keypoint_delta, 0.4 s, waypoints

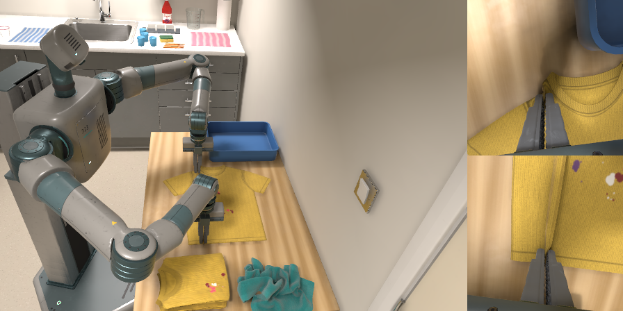R -27 1003 804, 0 100 0, 99 0 13, 4. L -81 1003 1193, 0 100 0, 99 0 13, 4. Base. Camera 1798, 5 61 79, 100 -8 0

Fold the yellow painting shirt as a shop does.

R502499500503500501494500500 L502498501495501499504501500
